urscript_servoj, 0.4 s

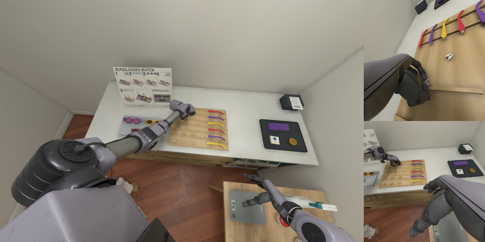R joints 9 31 117 -120 100 -158, 365 -174 1145, -43 37 -82, 90 28 -34, 96, tips 15 -12 123, 26 105 124, 5 106 125, -16 106 122, -40 102 103. L joints 23 10 52 29 -44 -35, 569 332 834, -2 1 -100, -95 31 3, 2, tips 15 -33 108, 22 -56 110, 5 -44 67, -12 -41 59, -27 -38 54. Torso joints 716. Base. Head 46 65. Camera 203 43 1727, 30 30 -91, 71 -70 0
servoj([0.1514, 0.5391, 2.0479, -2.0909, 1.7499, -2.7660]) # right
rq_move(0) # right
set_thumb([0.015, -0.012, 0.123]) # right
set_index([0.026, 0.105, 0.124]) # right
set_middle([0.005, 0.106, 0.125]) # right
set_ring([-0.016, 0.106, 0.122]) # right
set_little([-0.040, 0.102, 0.103]) # right
servoj([0.4062, 0.1721, 0.9009, 0.5130, -0.7704, -0.6076]) # left
rq_move(249) # left
set_thumb([0.015, -0.033, 0.108]) # left
set_index([0.022, -0.056, 0.110]) # left
set_middle([0.005, -0.044, 0.067]) # left
set_ring([-0.012, -0.041, 0.059]) # left
set_little([-0.027, -0.038, 0.054]) # left
set_torso([0.716])
set_base([0.000, 0.000, 0.0000])
set_head([0.7944, 1.1366])

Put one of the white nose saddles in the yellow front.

servoj([0.2371, 0.2591, 1.2747, 0.5472, -0.9655, -0.5286]) # left
rq_move(255) # left
set_thumb([0.016, -0.038, 0.106]) # left
set_index([0.022, -0.050, 0.107]) # left
set_middle([0.005, -0.045, 0.063]) # left
set_ring([-0.012, -0.042, 0.056]) # left
set_little([-0.027, -0.039, 0.052]) # left
set_base([0.000, 0.000, 0.0001])
